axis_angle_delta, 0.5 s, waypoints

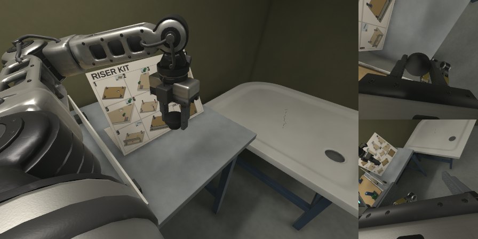R 297 -258 1137, 52 62 -58, 63 -74 -22, 110. L 309 339 957, 0 0 -100, 26 -97 0, 52. Base. Head 50 38. Camera 96 66 1229, 51 60 -62, 77 -64 0

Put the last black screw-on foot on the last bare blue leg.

right position: -0.1 0.0 0.0
left position: 0.0 0.0 0.0; rotation: -0.28 -0.64 -0.71 0.2; gripper: 4.2
base: -7.6 0.0 0.6
